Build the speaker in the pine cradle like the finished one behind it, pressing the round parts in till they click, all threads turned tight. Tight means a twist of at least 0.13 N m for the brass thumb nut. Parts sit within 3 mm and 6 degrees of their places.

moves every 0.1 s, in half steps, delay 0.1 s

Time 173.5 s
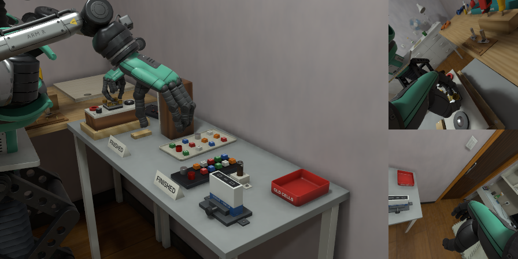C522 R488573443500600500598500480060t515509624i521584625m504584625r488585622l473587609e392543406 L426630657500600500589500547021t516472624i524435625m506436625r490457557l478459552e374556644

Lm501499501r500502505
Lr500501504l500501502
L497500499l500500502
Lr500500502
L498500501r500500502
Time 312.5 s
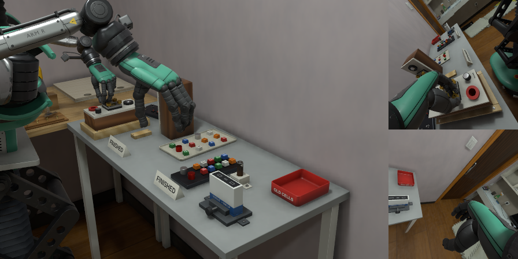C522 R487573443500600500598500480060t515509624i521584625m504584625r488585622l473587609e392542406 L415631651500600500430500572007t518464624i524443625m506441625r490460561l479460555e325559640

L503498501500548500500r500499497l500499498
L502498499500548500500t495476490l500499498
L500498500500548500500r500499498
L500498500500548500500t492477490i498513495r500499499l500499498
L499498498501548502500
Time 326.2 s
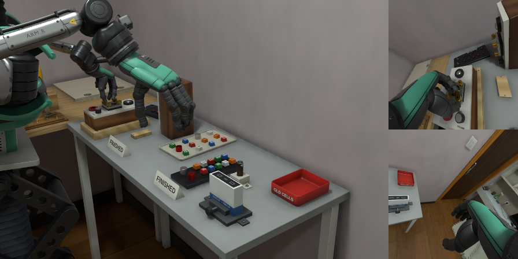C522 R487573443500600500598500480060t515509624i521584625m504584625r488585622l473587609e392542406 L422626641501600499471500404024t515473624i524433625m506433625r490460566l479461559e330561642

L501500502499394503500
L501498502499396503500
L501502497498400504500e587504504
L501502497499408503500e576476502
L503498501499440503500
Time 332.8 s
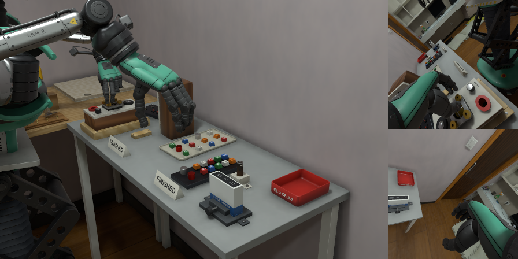C522 R487573443500600500598500480060t515509624i521584625m504584625r488585622l473587609e392543406 L422627642499600500446500584024t515473624i524434625m506434625r490459566l478462559e333560643

L498498497502398499500
L498498497502408499500e444494470
L499500498500416500500
L502500499499420498500
L501498497499420498500
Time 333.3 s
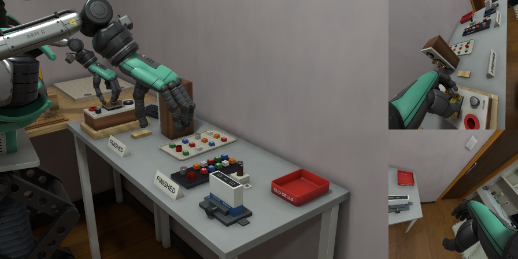C522 R487573443500600500598500480060t515509624i521584625m504584625r488585622l473587609e392543406 L421627642499600500401499511024t515473624i524434625m506434625r490459566l478462559e316558635

L501498497500420500500
L502500499501416502500
L503500501503412501500
L502500503502404499500
L501500502500396500500
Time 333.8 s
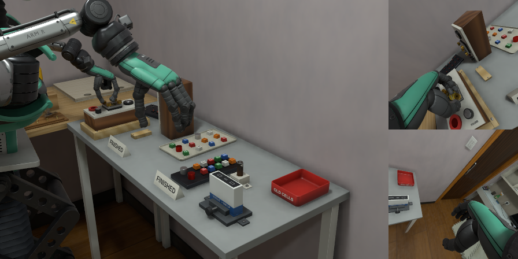C522 R487573443500600500598500480060t515509624i521584625m504584625r488585622l473587609e392543406 L421626641499600499420499440024t515473624i524434625m506434625r490459566l478462559e318558636

L501500502501392502500e606512547
L501500502502390503500
L502498503502390503500
L502504499501390504500
L503500501501390504500
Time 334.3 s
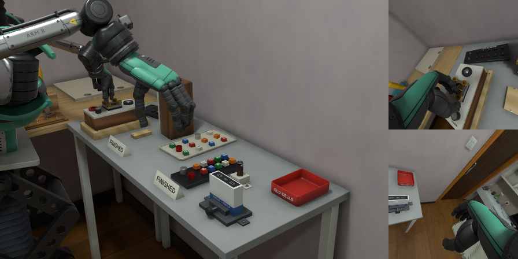C522 R487573443500600500598500480060t515509624i521584625m504584625r488585622l473587609e392542406 L422626641502600500505500400024t515473624i524434625m506434625r490459566l478462559e343561645

L502498499499390503500e583510502
L500498500499418503500
L500498500499462503500
hold
hold
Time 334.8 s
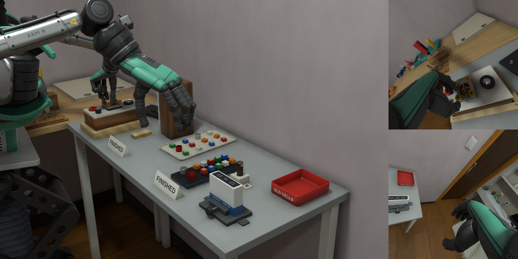C522 R488573443500600500598500480060t515509624i521584625m504584625r488585622l473587609e392542406 L422626641500600500573500432024t515473624i524434625m506434625r490459566l478462559e361563646

L500500500
L502506499
L502512499
L502516499
L500516500t500498500i500502500m500503500
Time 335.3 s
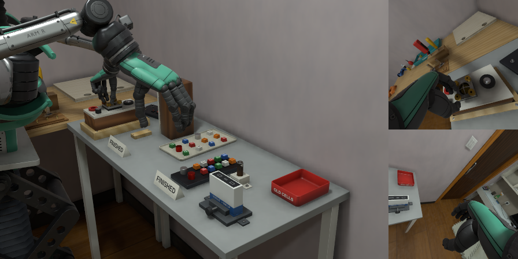C522 R488573443500600500598500480060t515509624i521584625m504584625r488585622l473587609e392542406 L423628641500600500573500432024t515473624i524434625m506434625r490459566l478462559e361564646

L498510501t500495500i500504500m500505500
Lm500505500
Lt500496500i500504500m500505500
Lt500496500i500504500m500505500
Lt500496500i500504500m500505500
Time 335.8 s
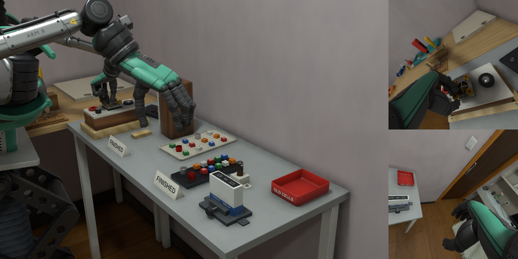C522 R487573443500600500598500480060t515509624i521584625m504584625r488585622l473587609e392542406 L422630641500600500573500432015t515468624i524438625m506439625r490459566l478462559e361564646

L500500500500506500500t500501500i500504500m500500499
L500500500500544500500i499504500m500499499e478488503
L499500498500584500500t500498499i499500500m500503499
L497500499499604498500t501492498i499502499m500506499r500500499l501499499
L497500499499608498500t501486497i499505498m500508498r500500497l501499498
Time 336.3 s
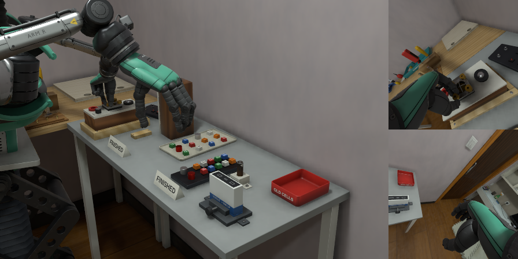C522 R488573443500600500598500480060t515509624i521584625m504584625r488585622l473587609e392542406 L422630641500600500549500413012t515468624i524442626m506440625r490459566l478462559e356563646

L499500498500608500500t501484495i499508497m499508496l501499497
L499500498500608500500r500500497
L499500498499610498500t500485495r500500497l501500498
L499498498499608498500l500500498
L499498498499604498500t499487496m500508497r500500497l500500498
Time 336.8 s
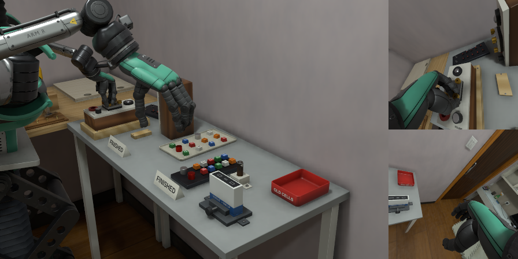C522 R487573443500600500598500480060t515509624i521584625m504584625r488585622l473587609e392542406 L422630641499600500453499412009t516466624i524441625m505442625r490459562l479460556e329560641

L499500498499598498500
L500500500499590498500r500499497l500499498
L500498500497580499500
L498498501497576499500
L500500500499576498500t502487496r500499498l500499498
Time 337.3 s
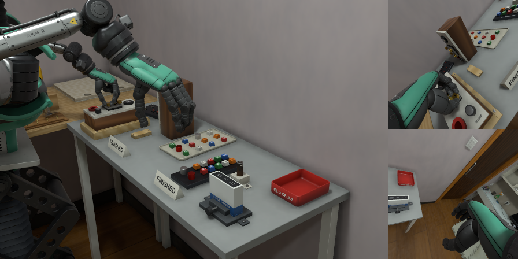C522 R487573443500600500598500480060t515509624i521584625m504584625r488585622l473587609e392542406 L422630641499600500402499479009t514465624i524442625m505441626r490459558l478460553e316557635

L500500500499578498500
L500498500499580498500
L500498500499592498500
L500498500499604498500
L502498499499608498500
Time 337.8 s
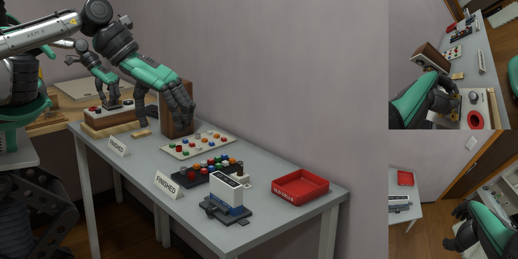C522 R487573443500600500598500480060t515509624i521584625m504584625r488585622l473587609e392542406 L422630642500600500414499551009t514465624i524442625m506442626r490458557l478459551e323559639

L502498499500610500500e593508532
L500498500500610500500
L500498500500610500500
L501500497500608500500
L501500497503608501500e587500504
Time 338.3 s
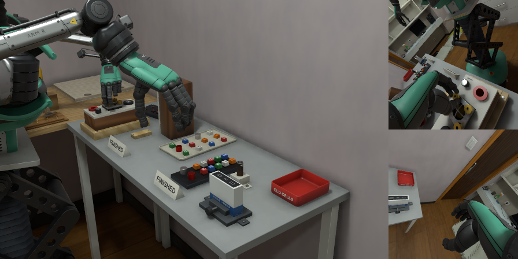C522 R488573444500600500598500480060t515509624i521584625m504584625r488585622l473587609e392542406 L422630642501600500496500600009t515466624i524442625m506442626r490458557l478459551e347561646

L499500498503610501500
L500498500501602502500t501489497i499504499m500505498r500499499
L500500500501566502500t500496499i500501500m500502499
Lt500501500i500499500m500499500r500501500
Lt499501500m500499500r500501501
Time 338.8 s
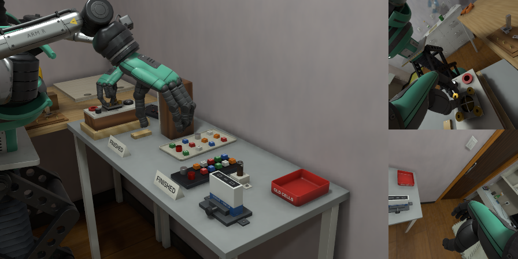C522 R488573443500600500598500480060t515509624i521584625m504584625r488585622l473587609e392542406 L422630641500600499574501567010t516467625i524442625m506442625r490457556l478459551e364562646

Lt500502500i500498500m500498500
Lt500502500i500498500m500498500
Lt500505500i500494500m500493500r500500501l500501501
L500500500500502500500m500493500r500501504l501502503
Lt500503500i500495500l501502505
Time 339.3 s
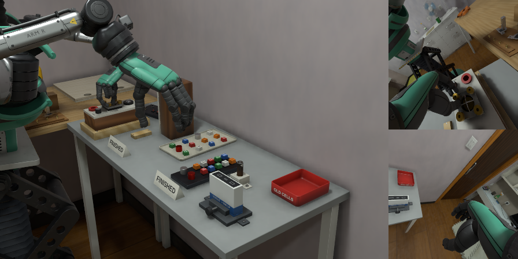C522 R488573443500600500598500480060t515509624i521584625m504584625r488585622l473587609e392542406 L422630641500600500575500566017t515470625i524439625m506439626r490458557l478459551e364562646

L500492500l500501503
L500478500r500501505l500500502e498484501
L500476500500476500500l500500502
L498488501500432500500i499500500r500500504
L497498502500402500500m501501499
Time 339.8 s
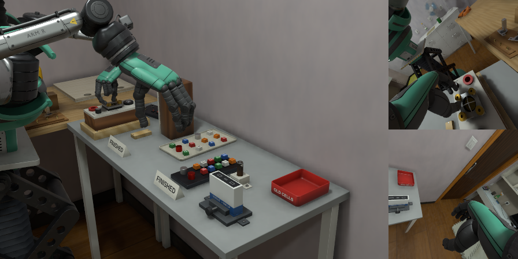C522 R488573443500600500598500480060t515509624i521584625m504584625r488585622l473587609e392542406 L422627641500600500572500570025t515473625i524434625m506433626r490460564l478461556e363560646

L497500502500392500500l500500502
L497498499500390500500t500499500
L499498498500390500500r500500501
L499498498500390500500l501500501
L497498499499390498500
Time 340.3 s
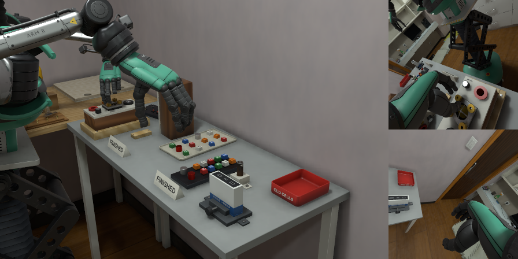C522 R487573443500600500598500480060t515509624i521584625m504584625r488585622l473587609e392542406 L422627642499600500484499599024t515473625i523434625m507434625r490460566l478461559e343561645

L497500499499390498500
L499500498502390499500
L498498497502396499500e425494463
L499498498502408499500
L501500497500416500500
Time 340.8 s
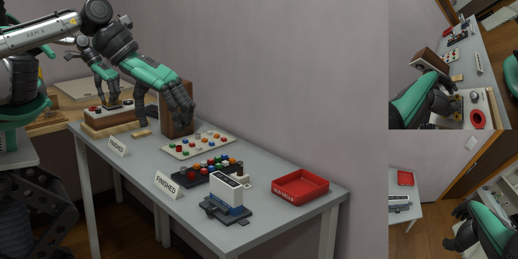C522 R487573443500600500598500480060t515509624i521584625m504584625r488585622l473587609e392543406 L421627642499600500409499541023t515473625i523434625m507434625r490460566l479461559e321558637

Re502500499 L502498499500420500500e474496483
L501500497499422498500
L502498499502420499500
L499500498500416500500
L503498501502412499500
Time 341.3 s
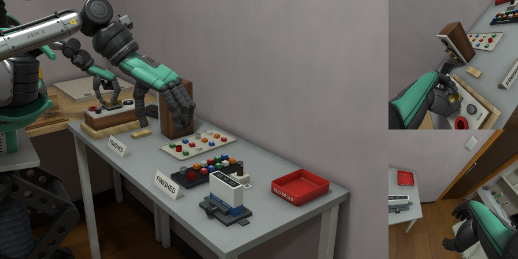C522 R487573443500600500598500480060t515509624i521584625m504584625r488585622l473587609e392543406 L421627641499600500405499469023t515473625i523434625m507434625r490460566l479461559e315558634

L504500502503404501500
L504500502501396502500
L501500502500392500500e604512544
L501500502501390502500
L501498502502390503500
